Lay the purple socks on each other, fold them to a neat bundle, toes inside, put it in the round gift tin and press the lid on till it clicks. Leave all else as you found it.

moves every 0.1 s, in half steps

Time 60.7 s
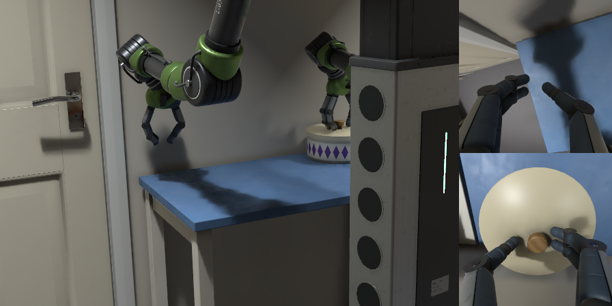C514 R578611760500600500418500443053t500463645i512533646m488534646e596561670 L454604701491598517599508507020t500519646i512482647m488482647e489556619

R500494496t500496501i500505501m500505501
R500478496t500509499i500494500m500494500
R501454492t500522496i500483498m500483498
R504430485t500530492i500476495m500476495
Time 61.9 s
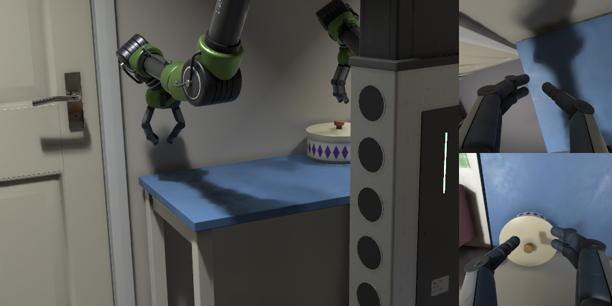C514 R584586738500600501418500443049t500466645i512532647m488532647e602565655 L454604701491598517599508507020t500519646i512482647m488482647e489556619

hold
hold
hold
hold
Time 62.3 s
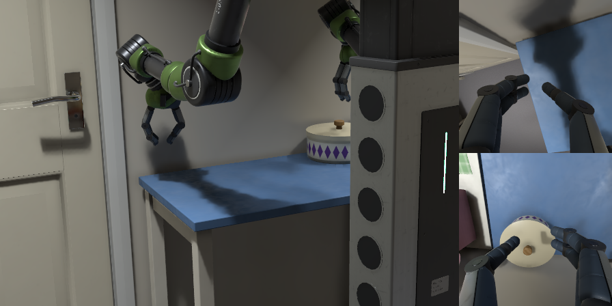C514 R584585736500600500418500443049t500466645i512532647m488532647e602565654 L454604701491598517599508507020t500519646i512482647m488482647e489556619

hold
hold
hold
hold
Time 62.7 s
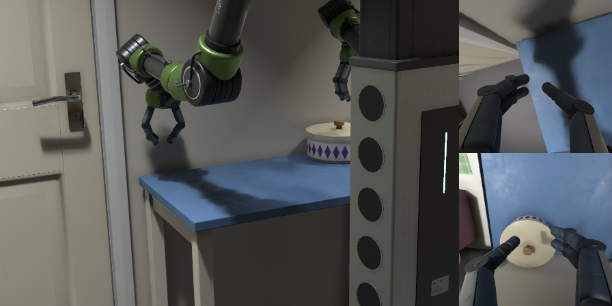C514 R584585736500600500418500443049t500466645i512532647m488532647e602565654 L454604701491598517599508507020t500519646i512482647m488482647e489556619

hold
hold
hold
hold
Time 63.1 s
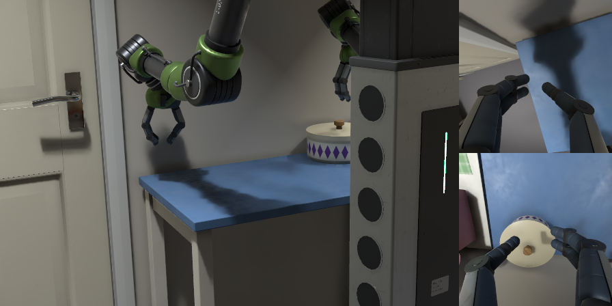C514 R584585736500600500418500443049t500466645i512532647m488532647e602565654 L454604701491598517599508507020t500519646i512482647m488482647e489556619

done
